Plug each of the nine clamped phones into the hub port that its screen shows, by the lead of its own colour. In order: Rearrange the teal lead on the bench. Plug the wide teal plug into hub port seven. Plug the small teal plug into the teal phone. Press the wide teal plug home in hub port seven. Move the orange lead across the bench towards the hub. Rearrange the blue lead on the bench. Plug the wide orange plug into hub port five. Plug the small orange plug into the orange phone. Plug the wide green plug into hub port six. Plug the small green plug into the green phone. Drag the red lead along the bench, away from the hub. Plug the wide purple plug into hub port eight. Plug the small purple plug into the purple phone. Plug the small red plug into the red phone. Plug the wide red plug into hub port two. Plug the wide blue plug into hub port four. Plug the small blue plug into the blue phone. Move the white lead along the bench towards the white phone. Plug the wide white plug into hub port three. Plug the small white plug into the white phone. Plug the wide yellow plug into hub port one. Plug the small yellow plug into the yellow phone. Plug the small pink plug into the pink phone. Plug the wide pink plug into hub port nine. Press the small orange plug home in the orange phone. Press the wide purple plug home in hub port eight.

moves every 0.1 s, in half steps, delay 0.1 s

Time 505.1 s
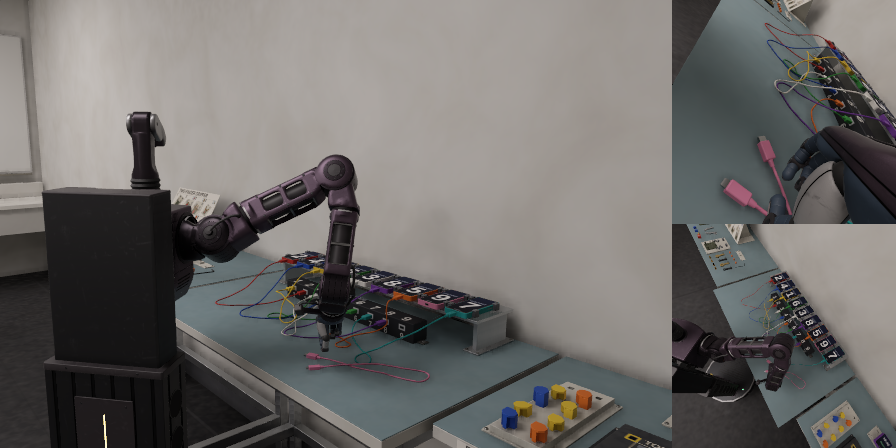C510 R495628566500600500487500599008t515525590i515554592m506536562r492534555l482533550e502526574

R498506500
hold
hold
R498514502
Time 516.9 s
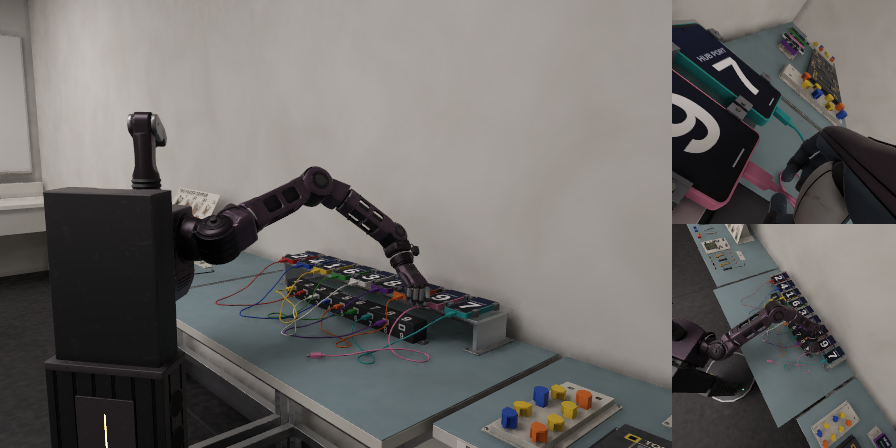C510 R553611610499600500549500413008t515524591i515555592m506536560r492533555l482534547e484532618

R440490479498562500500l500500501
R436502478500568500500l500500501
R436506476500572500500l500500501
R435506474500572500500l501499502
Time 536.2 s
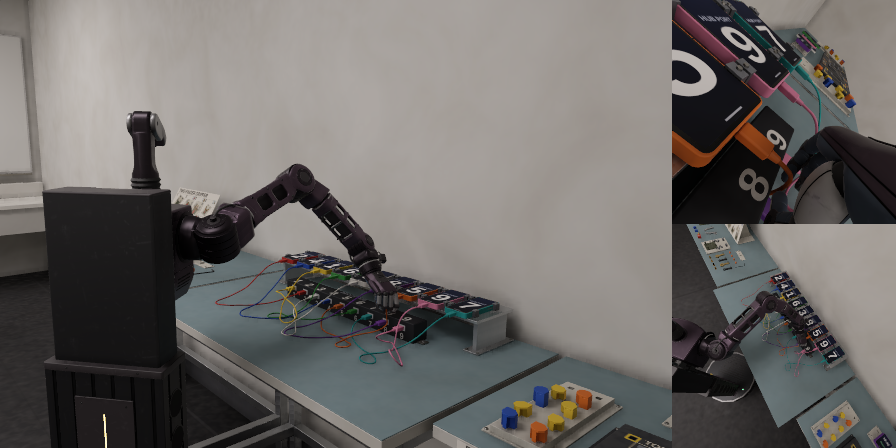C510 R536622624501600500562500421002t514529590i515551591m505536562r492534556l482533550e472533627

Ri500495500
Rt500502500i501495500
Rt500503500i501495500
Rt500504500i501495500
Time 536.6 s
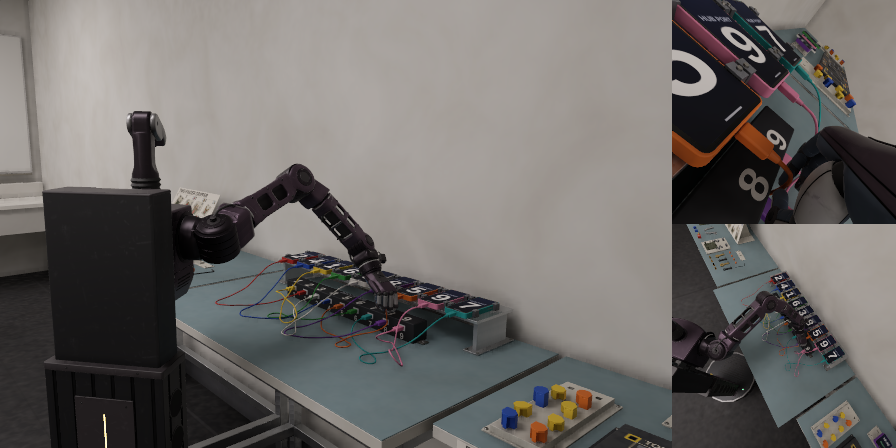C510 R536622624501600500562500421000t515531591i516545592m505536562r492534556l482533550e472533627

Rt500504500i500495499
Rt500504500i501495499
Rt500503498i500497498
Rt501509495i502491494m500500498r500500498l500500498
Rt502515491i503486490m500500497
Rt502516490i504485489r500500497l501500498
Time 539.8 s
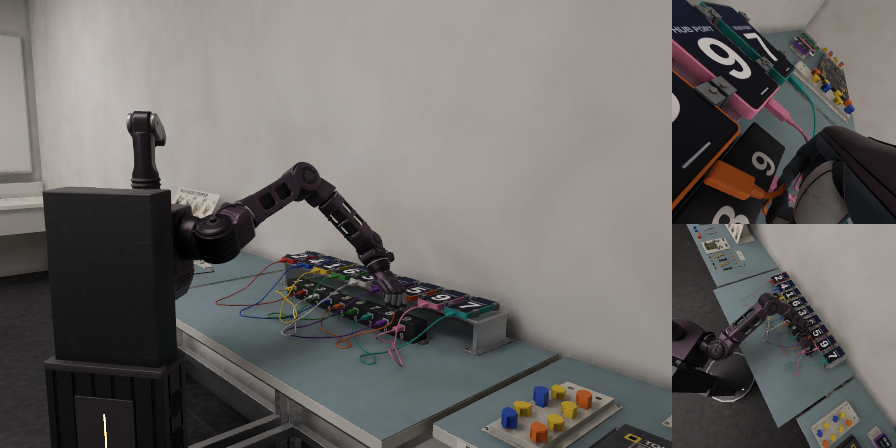C510 R541619618501600500562499421000t515532591i516543592m506538554r491536548l482535543e475531624

Rt500493500i499511500m500499505r500499505l500499504
Rt500491501i499511501
R498496500t500494501m500500502r500500502l500500501
R496486500t500498500i500502500m500500504l500500501
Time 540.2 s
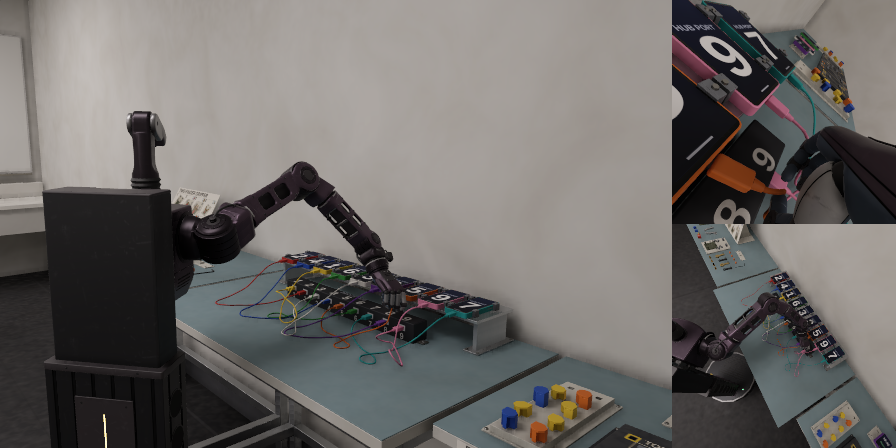C510 R540619619501600500561500421009t515524591i515555592m506537558r491534553l481534547e475531624

R494474497r500500502l500500501
R494464499i500499500l500500501
R494460501r500500501l501500501
R495462509502502500500t500501500
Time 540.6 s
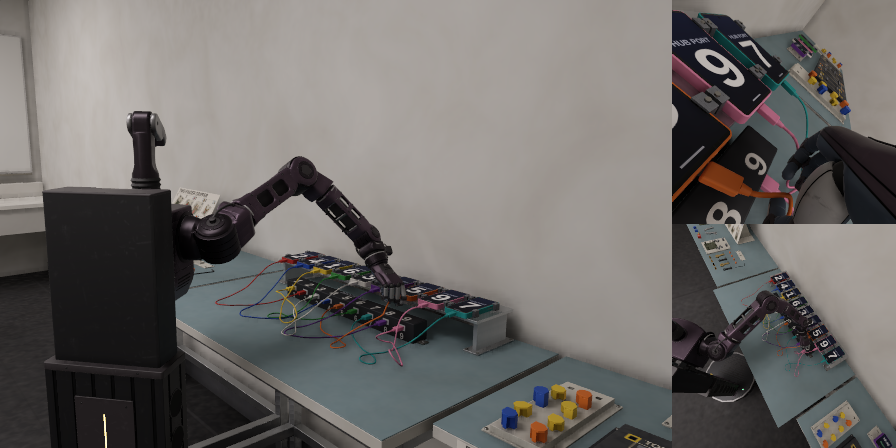C510 R540613619501600500562500421009t515524591i515554592m506537562r491534555l482533549e473526623

R496466520502504498500
R499474526502506496500l500500501
R501480526502506496500e491506509
R499484522e491510511
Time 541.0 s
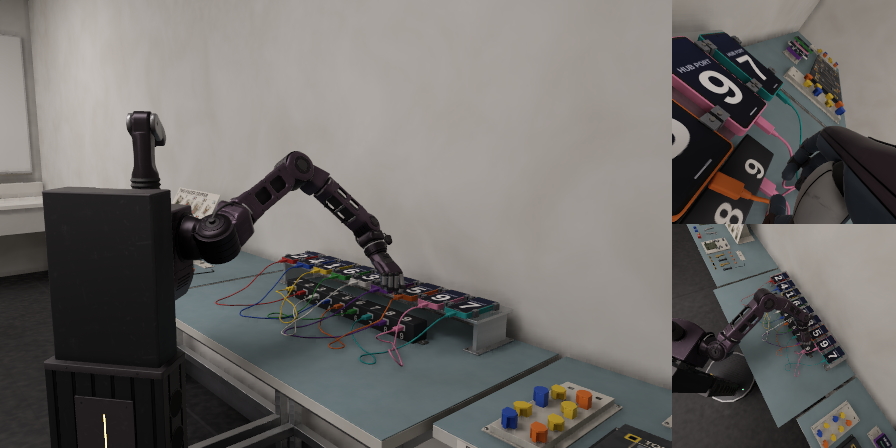C510 R540607624502600502559500419008t515525591i515554592m506537562r492534555l482533549e471524624

R498488518500504498500l500499501e493510509
Re497506506
R498496502
hold
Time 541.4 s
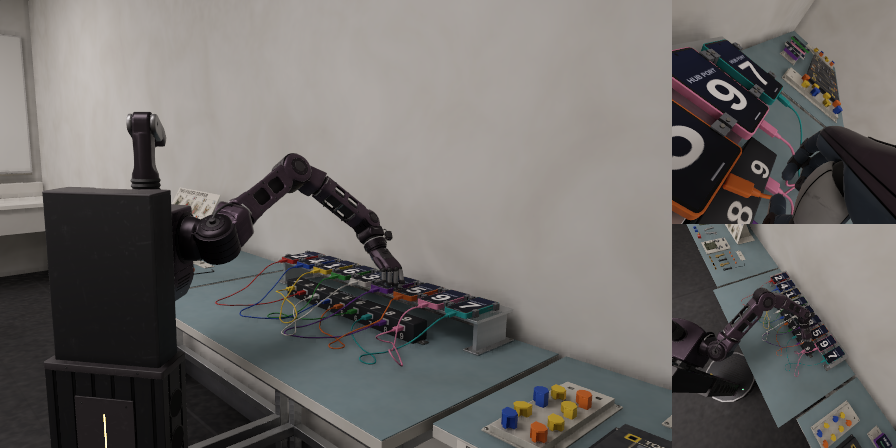C510 R540606627503600502557500418008t515525591i515554592m506537562r492534555l482533550e470525625

hold
R504510499500486502500
R510522499500472504500
R510530499498472504500
R506532501498480504500
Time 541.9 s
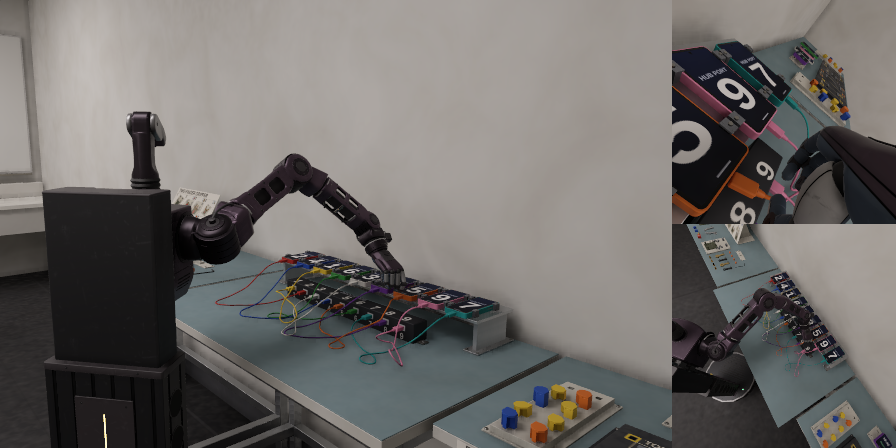C510 R541609627501600501567500426008t515525591i515554592m506537562r492534555l482533550e472527625

R502528500500488502500
R500520498
R498510498
hold
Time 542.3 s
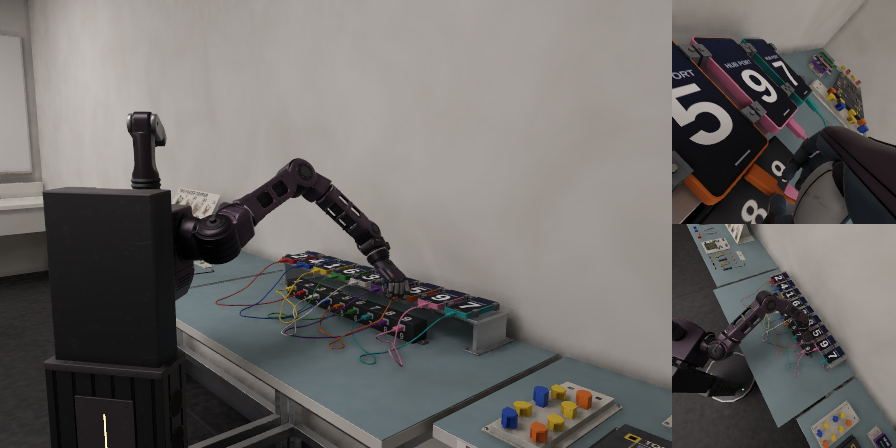C510 R542615627500600501572501431008t515525591i515554592m506537562r492534555l482533550e473529625

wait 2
Rt500504500i501495500
hold
Ri500495500
Rt500502500i500495500
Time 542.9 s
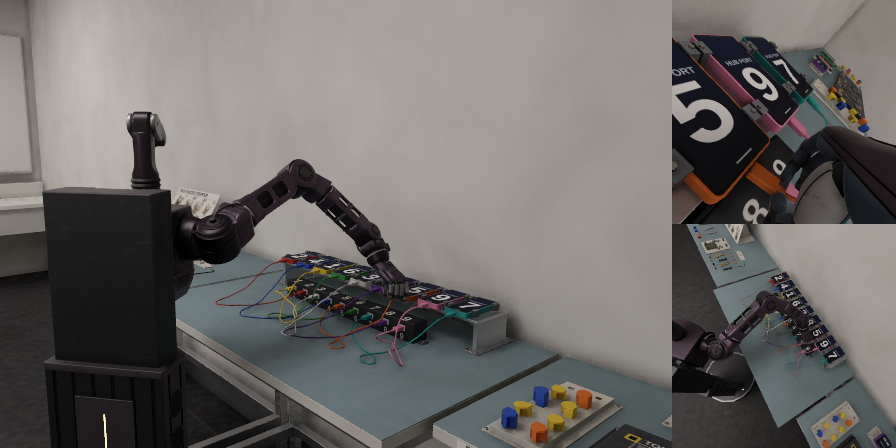C510 R542615627500600501572501431003t515528591i516550592m506537562r492534555l482533550e473529625

Ri500495500
Rt500503500i501495500
Rt500500499i500499499
Rt501505497i501496497m500500499r500500499l501500498
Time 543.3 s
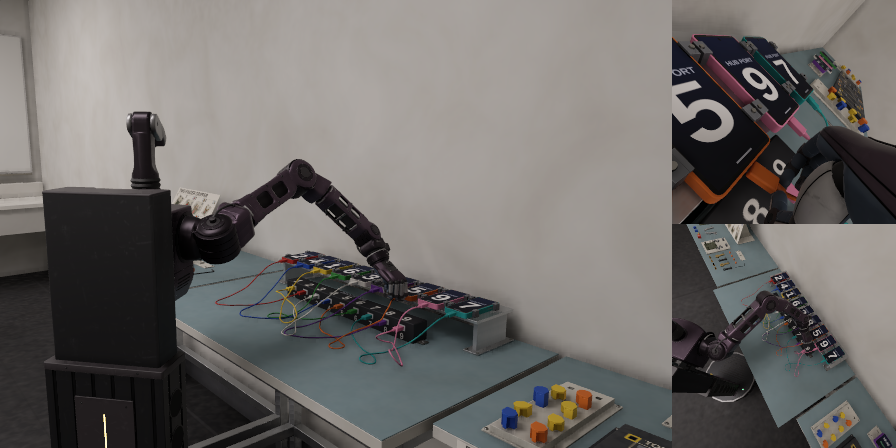C510 R542615627500600501572501431000t514529591i516545591m506537562r492534555l482532550e473529625

Rt501508495i501493495m500500497r500500497
Rt501506497i501495497
Rt501507497i501494497m500500497l501500498
Rm500500497r500500498l501500498
Rr500500498
Rm500500497r500500498l500500498
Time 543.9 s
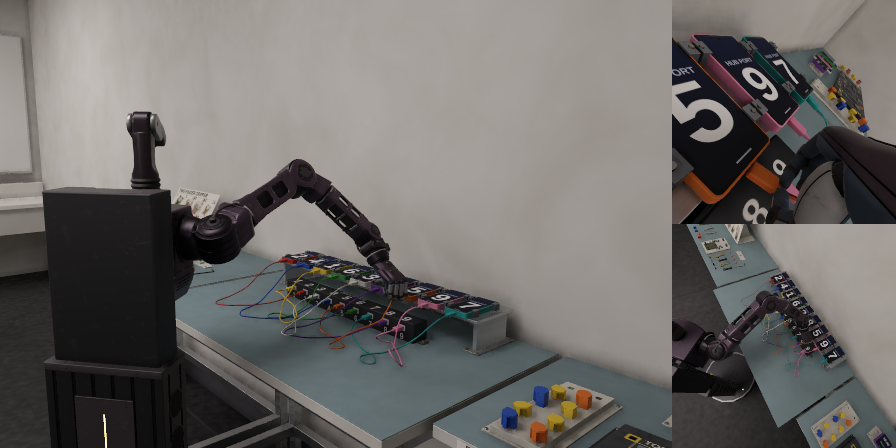C510 R542615627500600501572501431000t514530590i516544591m506537558r492534552l483533547e473529625

hold
R498500502i501494497m500500498r500500498l500500498
R499500506m500500498r500500498
R501500510
R503500512t502508496i502492495m500501498r500501498l500501499
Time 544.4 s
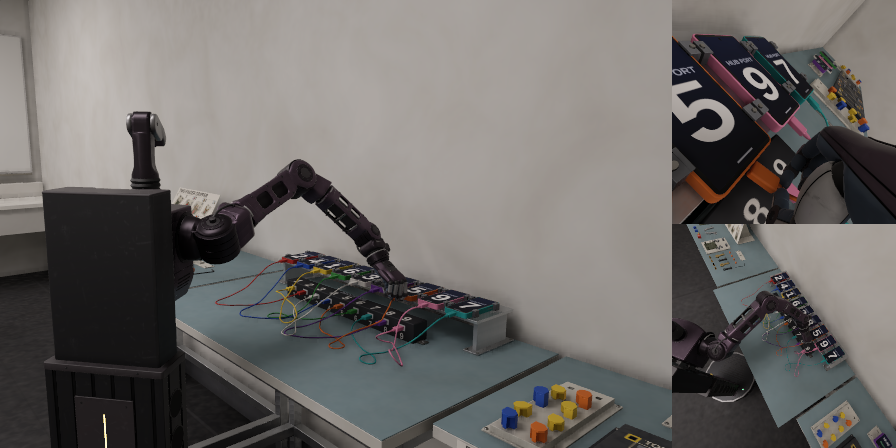C510 R542615627500600501572501431000t514531590i516544592m506537554r492534549l482533545e473530625

R502500516t502510495i502490494e497514510
R506500519t503511495i503489493l500501499e495516511
R507500521t503512494i503487492r499501499l500501499
R509498521t503514492i503486490
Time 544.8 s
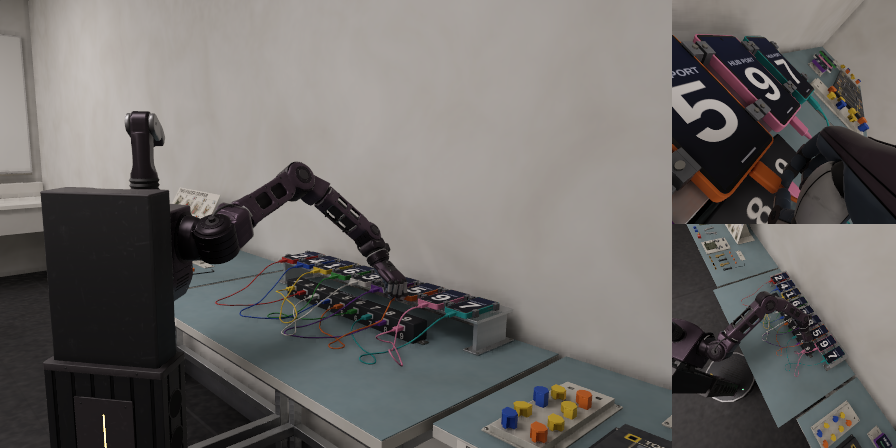C510 R542615628499600501572501430000t513532590i516544592m506538553r492535548l482534544e472532627

R512500520i504485489
Rt504514491r500501500l500501500
hold
hold
R508502515
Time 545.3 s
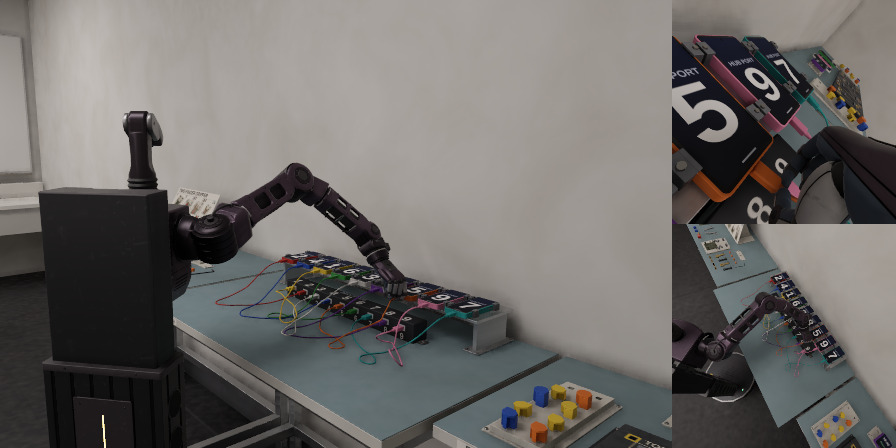C510 R542615628499600501571501430000t513532590i516545592m506538553r491536547l482535543e473533627

R505500511
R504500502
R500500496
R499498492
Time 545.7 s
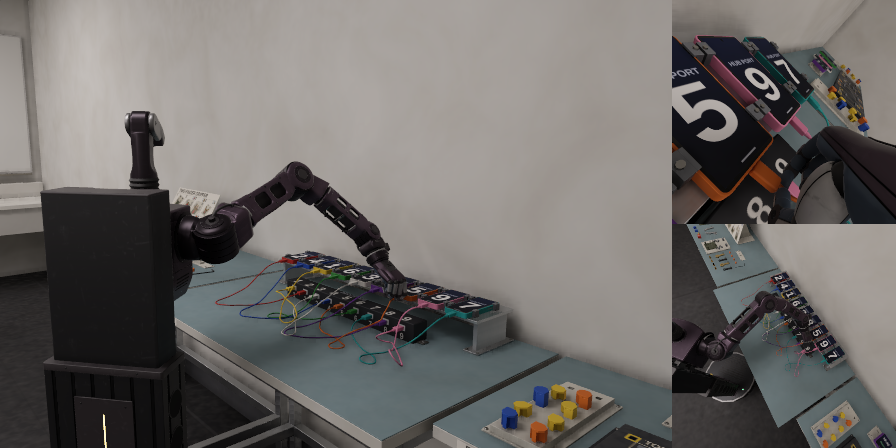C510 R542615628500600501572501431000t514532590i516544592m506538553r491536547l482535543e472531627

R497498492
hold
hold
hold
R498498498498508500500
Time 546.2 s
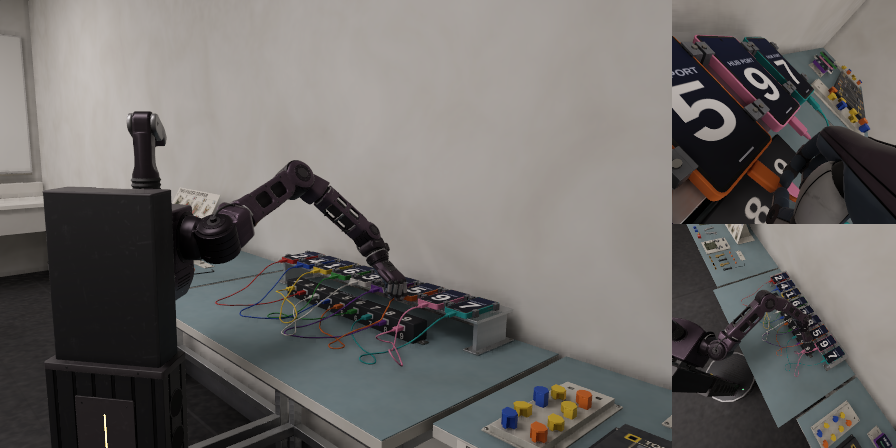C510 R542615627500600501572501431000t514531590i516544592m506538553r491536547l482535543e472530627

R500498502498514500500
R499498506500516500500
R499498510502514500500
R503500512e499518508
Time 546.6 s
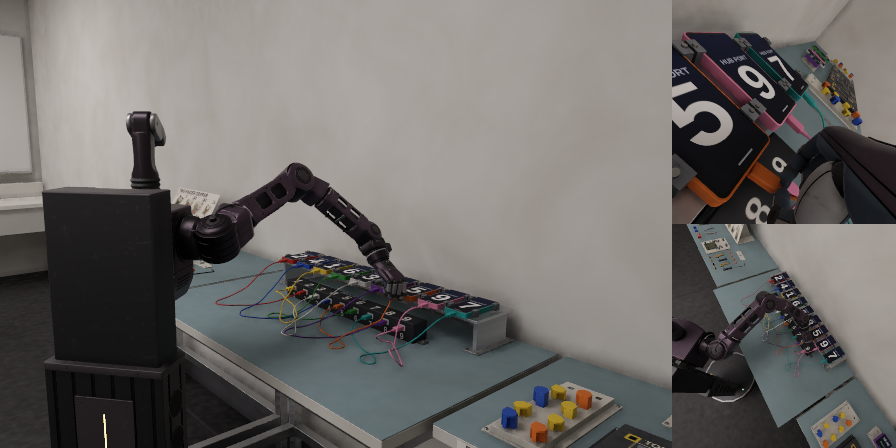C510 R542615628500600500566500425000t514531590i516544592m506538553r491536547l482535543e472533627

R506500513500504500500e499520508
R510498515e499518506
R512500518
hold
